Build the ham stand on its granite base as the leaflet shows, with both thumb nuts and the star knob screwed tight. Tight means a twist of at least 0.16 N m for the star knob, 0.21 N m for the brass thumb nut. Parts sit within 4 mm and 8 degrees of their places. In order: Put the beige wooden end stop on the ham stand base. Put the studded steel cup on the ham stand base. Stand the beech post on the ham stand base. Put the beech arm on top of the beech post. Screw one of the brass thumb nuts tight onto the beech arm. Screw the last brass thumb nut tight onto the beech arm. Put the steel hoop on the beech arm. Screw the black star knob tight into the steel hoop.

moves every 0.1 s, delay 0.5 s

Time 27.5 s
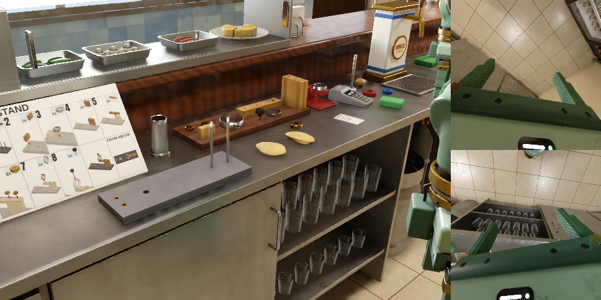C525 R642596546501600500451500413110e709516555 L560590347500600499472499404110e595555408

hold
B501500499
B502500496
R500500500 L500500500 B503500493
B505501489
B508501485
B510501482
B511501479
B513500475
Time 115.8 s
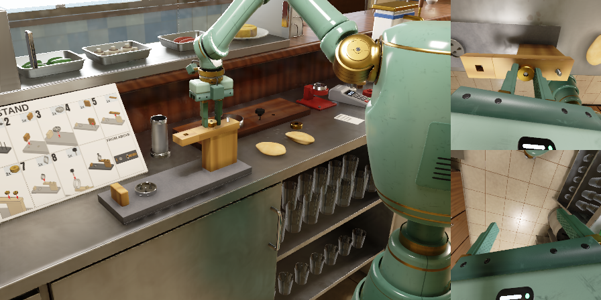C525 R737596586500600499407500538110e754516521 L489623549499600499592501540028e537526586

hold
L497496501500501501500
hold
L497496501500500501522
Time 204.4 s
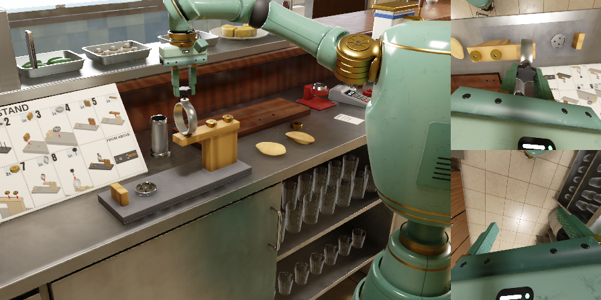C525 R737596586500600499407500538110e754516521 L473596535500600499405500469031e522551588

L500500499500552501500
L500500499501552501500
L499500500500551500500
L499500500500552500500e506480485
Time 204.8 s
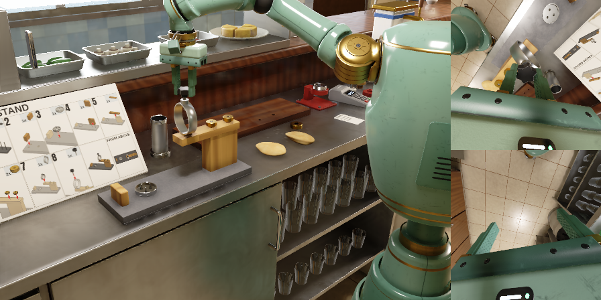C525 R737596586500600499407500538110e754516521 L473596535500600499411500546031e525541586

L499500499500550500500e503489491
L500500500500542501500e501497497
L500500500500533501500e500501502
L499500500500520500500
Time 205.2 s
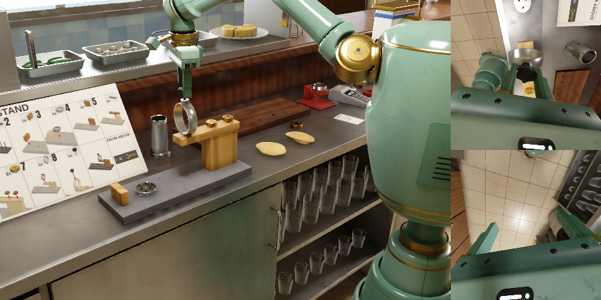C525 R737596586500600499407500538110e754516521 L473596534500600500471500596031e529530580

hold
hold
hold
hold
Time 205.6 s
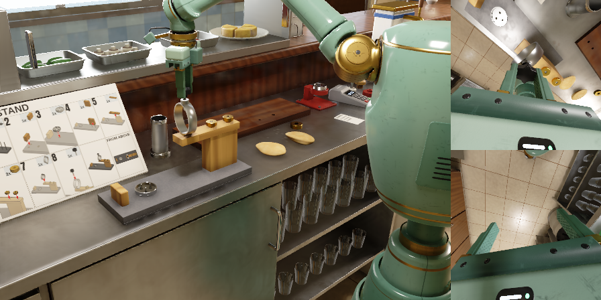C525 R737596586500600499407500538110e754516521 L473596534500600499538501592031e531525576

hold
L500501500500493501500
L500501500500486500500
L499501500500489500500
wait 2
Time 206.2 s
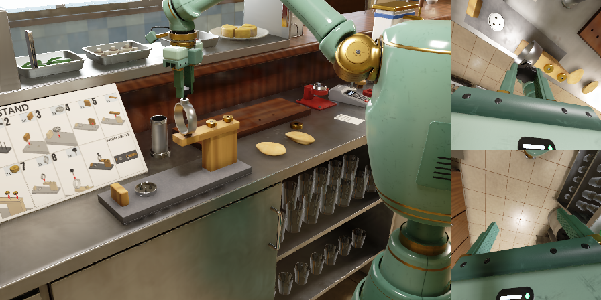C525 R737596586500600499407500538110e754515521 L473596534500600499547500588031e530525577

L500501499501500500517
hold
hold
hold
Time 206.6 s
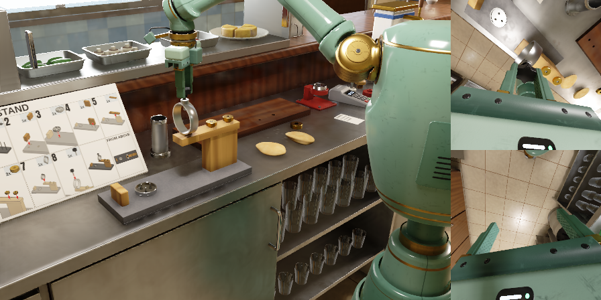C525 R737596586500600499407500538110e754515521 L473596534500600499535501594031e530527578

L500498500
L500492500
L502485499
L509475497
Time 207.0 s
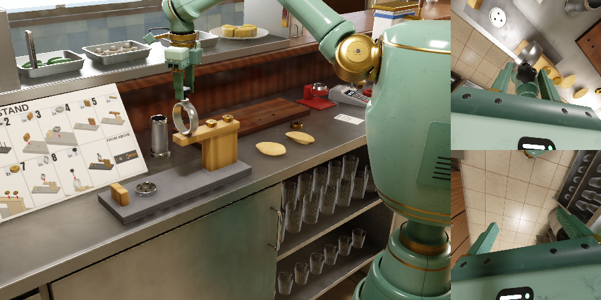C525 R737596586500600499407500538110e754515521 L473597534500600500535500594048e530527578

L517468494
L529472490
L537479488
L535486489499500500500
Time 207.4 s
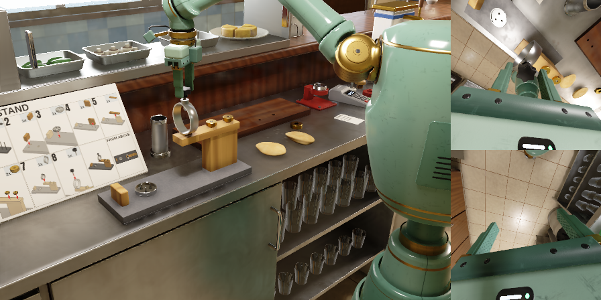C525 R737596586500600499407500538110e754515521 L473594534500600500535500594048e530526578

L529492490
L520496493e510497503
L512497496
L505499498
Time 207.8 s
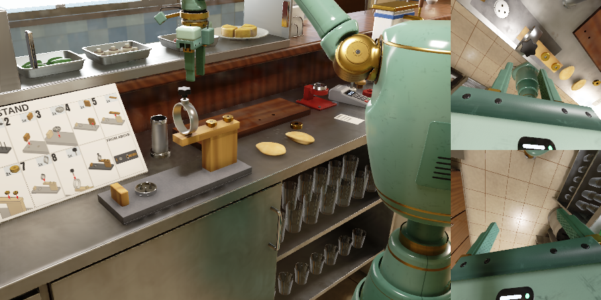C525 R737596586500600499407501538110e754515521 L483583531499600500535500594048e537519577

hold
hold
hold
hold
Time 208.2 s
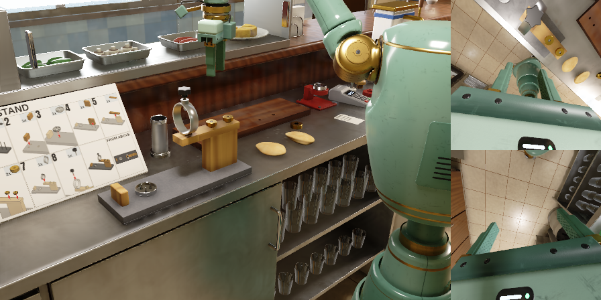C525 R737596586500600499407500538110e754515521 L494579528499600500535501594048e545515579

hold
hold
hold
hold
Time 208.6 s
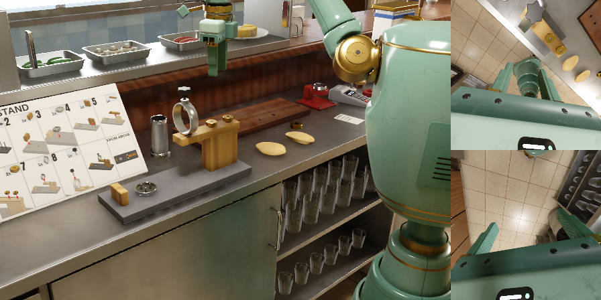C525 R737596586500600499407500538110e754516521 L495579528499600500535501594048e546515580

hold
hold
hold
hold
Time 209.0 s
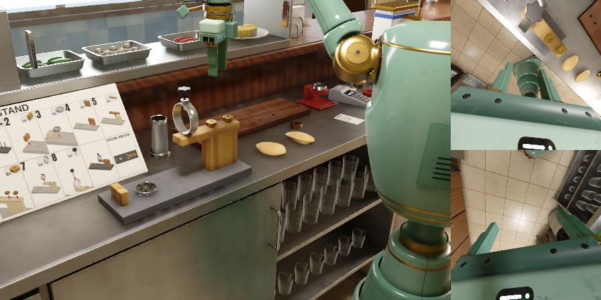C525 R737596586500600499407500538110e754516521 L495579528499600499535501594048e546515580

hold
hold
hold
hold
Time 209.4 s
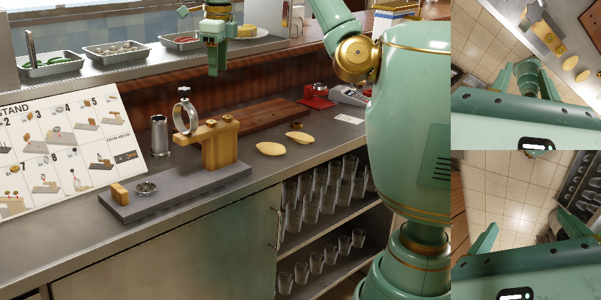C525 R737596586500600499407500538110e754516521 L495579528499600499535501594048e546515580

done
